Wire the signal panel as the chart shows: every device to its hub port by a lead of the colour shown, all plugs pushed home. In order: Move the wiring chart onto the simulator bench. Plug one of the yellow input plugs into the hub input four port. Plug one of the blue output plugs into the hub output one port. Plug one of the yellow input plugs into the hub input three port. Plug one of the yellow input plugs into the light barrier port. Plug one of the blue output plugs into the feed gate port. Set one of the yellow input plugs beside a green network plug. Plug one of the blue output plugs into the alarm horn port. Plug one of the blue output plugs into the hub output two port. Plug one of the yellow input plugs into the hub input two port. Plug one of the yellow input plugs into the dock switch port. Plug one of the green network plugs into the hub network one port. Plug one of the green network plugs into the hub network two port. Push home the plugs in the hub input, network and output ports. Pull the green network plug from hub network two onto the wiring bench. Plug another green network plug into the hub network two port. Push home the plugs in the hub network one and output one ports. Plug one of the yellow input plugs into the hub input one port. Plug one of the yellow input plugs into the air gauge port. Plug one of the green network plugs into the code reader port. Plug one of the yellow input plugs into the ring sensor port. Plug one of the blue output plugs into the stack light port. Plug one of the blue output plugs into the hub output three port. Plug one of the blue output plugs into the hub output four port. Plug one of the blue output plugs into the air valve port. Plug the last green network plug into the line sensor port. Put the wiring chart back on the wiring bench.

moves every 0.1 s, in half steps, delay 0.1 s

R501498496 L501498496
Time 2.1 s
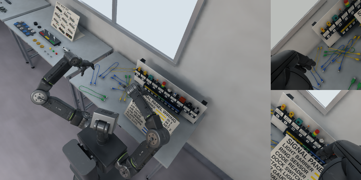C552 R534741420500600500570500572080t513490603i518589604m503590605r489590602l476588586e552705335 L443740467500600500430500428081t513510603i518411604m503410605r489410602l476412586e383734405

R501496496 L501494496
R501486496e498488501 L501486496e500488500
R499472496e498472501 L499472496e500474500
R499456498e499456502 L499456498e500458500
R499440496e499446502 L499440496e501446502
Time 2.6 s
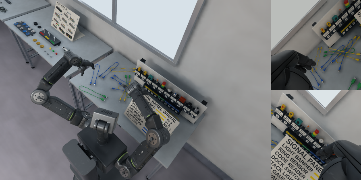C552 R534740420500600500570501572080t513490603i518589604m503590605r489590602l476588586e552704335 L443739467500600500430500428081t513510603i518411604m503410605r489410602l476412586e383733405

R499430496e499442502 L501430498e503438503
R501430496e498440501 L501430496e502438501
R501436498e498440501 L501434498e502438501
R501438498e498440501 L499438496e500440500
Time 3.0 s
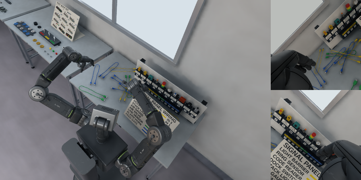C552 R534730420500600500570501572080t513490603i518589604m503590605r489590602l476588586e551695335 L443730467500600500430500428081t513510603i518411604m503410605r489410602l476412586e383724405

R499440496e499440502 L499438496e500440500
R499438496e501440502 L499438496e500442500
R499440496e501440502 L499438496e500442500
R501440496e500440500 L501440496e500442500
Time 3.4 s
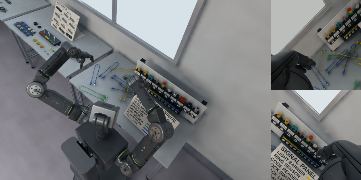C552 R534721420500600500570501572080t513490603i518589604m503590605r489590602l476588586e551686335 L443720467500600500430500428081t513510603i518411604m503410605r489410602l476412586e383715405

R501438496e498440501 L501438496e500440500
R501440496e500440500 L501440496e500442500
R499440496e501440502 L499440496e500442500
R499440496e501440502 L499440498e498442501
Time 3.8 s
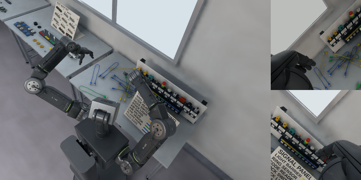C552 R534712420500600500570501572080t513490603i518589604m503590605r489590602l476588586e551677335 L443711467500600500430500428081t513510603i518411604m503410605r489410602l476412586e383706405

R499442496e501440502 L499442498e498442501
R501450496e500440500 L501450498e496446499
R501464496e500452500 L501462496e496458499
hold
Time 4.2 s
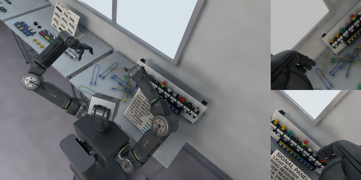C552 R534703420500600500570501572080t513490603i518589604m503590605r489590602l476588586e552668335 L443703467500600500430500428081t513510603i518411604m503410605r489410602l476412586e383697405

hold
hold
hold
hold
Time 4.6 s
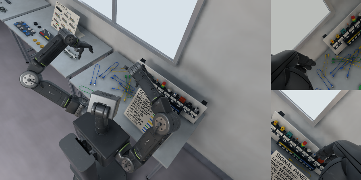C552 R534701420500600500570501572080t513490603i518589604m503590605r489590602l476588586e552664335 L443700467500600500430500428081t513510603i518411604m503410605r489410602l476412586e383694405

E488503
E461509
E429516
E405521
E402522
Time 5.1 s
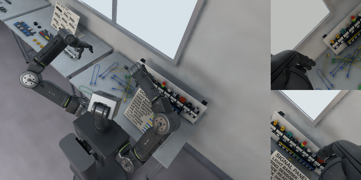C552 R534701420500600500570501572080t513490603i518589604m503590605r489590602l476588586e552664335 L443700467500600500430500428081t513510603i518411604m503410605r489410602l476412586e383694405

R501498497 E421517
hold
hold
hold
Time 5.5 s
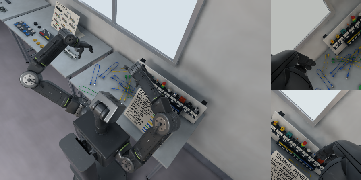C552 R534701420500600500570501572080t513490603i518589604m503590605r489590602l476588586e552664335 L443700467500600500430500428081t513510603i518411604m503410605r489410602l476412586e383694405

hold
hold
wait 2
R523536503497500503500t500505501i500495501m500495500r500495500l500497502e501500499
R548572512496502504500t500510501i500490501m500489500r500489500l500492504e518510505
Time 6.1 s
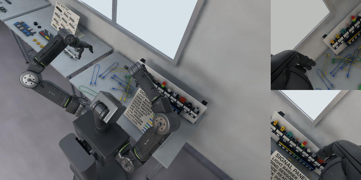C552 R534701420500600500570501572080t513490603i518589604m503589605r489590602l476588586e552664335 L443700467500600500430500428081t513510603i518411604m503410605r489410602l476412586e383694405

R569606520494502508500t500511501i500487501m500488500r500488500l500491504e535520514
R579618522494502508500t500512500i500489500m500488500r500488500l501491504
R583626523493502510500t500512500i500489500m500488500r500488500l501492502
R583626523491502508500t500511500i500489500m500488500r500488500l500491501
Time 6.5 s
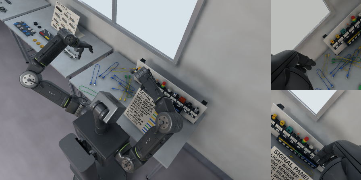C552 R544716424496600496570505571058t513504605i518574606m503575605r490575602l477577591e556667336 L443700467500600500430500428081t513510603i518411604m503410605r489410602l476412586e383694405

R582626522491502508500t500506500i500498500m500498500r500494500l500493500
R579626522491502508500t501520497i500490499m500495499r500496500l500494500
R580626523493502507500t500502500i500497500m500497500
R580626523494502508500t501509498i500492499m500495499
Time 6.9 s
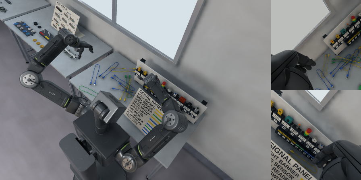C552 R556735428491599491570512570033t513519604i518564605m503567605r490566602l477568591e565675342 L443700467500600500430500428081t513510603i518411604m503410605r489410602l476412586e382694405

R582626524493502507500t500494501i500502500m500499500
R582626524493500507500e543574542
R583626523493502507500e539576543
R580624523493502507500e534580542
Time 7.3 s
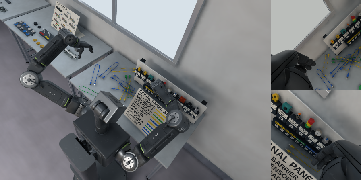C552 R568754432487598487570519569035t513516604i518564605m503564605r490565602l477566592e573685348 L443700467500600500430500428081t513510603i518411604m503410605r489410602l476412586e382694405

R570608519494502506500e533580535
R555586514496500504500
R537554506497500503500
R520528503
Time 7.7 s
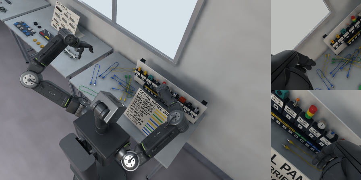C552 R578771435483597483570524568036t513515605i518564605m503564605r490565602l477566592e578697354 L443700467500600500430500428081t513510603i518411604m503410605r489410602l476412586e382694405

hold
hold
hold
hold
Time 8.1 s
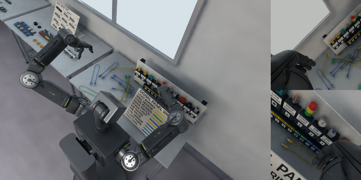C552 R580773435483597483570524567036t513515605i518564605m503564605r490565602l477566592e579700355 L443700467500600500430500428081t513510603i518411604m503410605r489410602l476412586e382694405

hold
hold
R500498494
R500496494
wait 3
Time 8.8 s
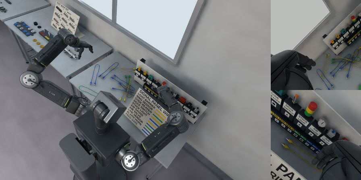C552 R580773435483597483570524567036t513515605i518564605m503564605r490565602l477566592e579700354 L443700467500600500430500428081t513510603i518411604m503410605r489410602l476412586e382694405

R495520489e510514499
R488540481e518528496
R484556477
R482556478
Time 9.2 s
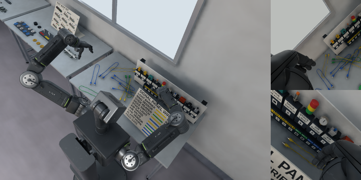C552 R579776434483597483570524567036t513515605i518564605m503564605r490565602l477566592e580701354 L443700467500600500430500428081t513510603i518411604m503410605r489410602l476412586e382694405

R482554478
R481552480
R483544483
R488536484
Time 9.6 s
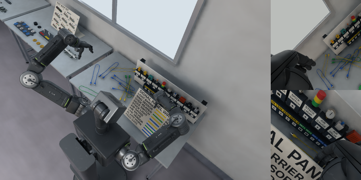C552 R576785431483597483570524567036t513515605i518564605m503564605r490565602l477566592e582705354 L443700467500600500430500428081t513510603i518411604m503410605r489410602l476412586e382694405

R492522489
hold
hold
Rt500503500i500497500m500498500r500497500l500497500
